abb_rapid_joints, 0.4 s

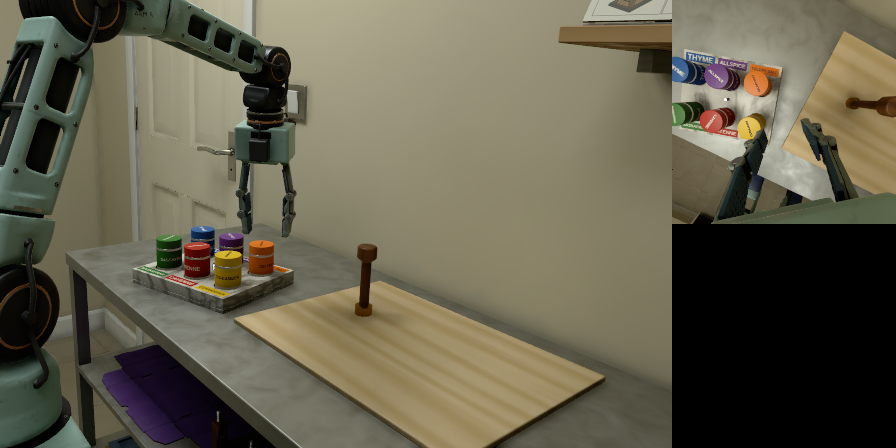R joints -28 17 -10 89 6 69 -27, 510 179 164, 8 7 -99, 68 -73 1, 61. Torso joints 235. Base. Camera -78 -723 450, 62 74 -25, 77 -63 5
MoveAbsJ [-27.6,17.3,-10.5,88.6,5.7,68.8,-26.8], vmax, fine, tool0;
g_MoveTo 60.9;
Set_torso [235.4];
Set_base [0.0,0.0,0.0];

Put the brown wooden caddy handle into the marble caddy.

MoveAbsJ [-19.5,26.2,-14.2,71.8,7.6,80.4,-43.2], vmax, fine, tool0;
